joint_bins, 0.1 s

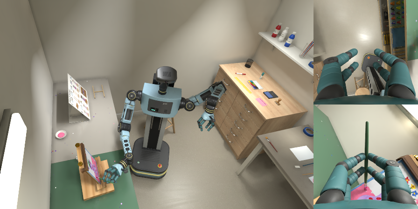R joints 39 8 -27 66 -65 -52 114, 739 -274 249, 85 -52 7, -33 -42 85, 1, tips 19 -7 131, 19 10 131, -19 9 130, -19 -8 130. L joints 32 131 4 119 -46 87 -50, 340 339 454, 31 -1 -95, 26 -96 9, 36, tips 19 26 131, 19 -26 131, -19 -26 131, -19 26 131. Torso joints 699. Base. Camera 1331 -37 1589, -71 1 -70, -11 99 12

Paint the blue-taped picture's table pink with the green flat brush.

126 129 129 132 130 128 125 0 128 128 128 128 128 128 128 128 128 128 128 128 128 128 128 128 128 128 128 83 128 128 128 128 128 128 128 128 128 128 128 128 128 128 128 128
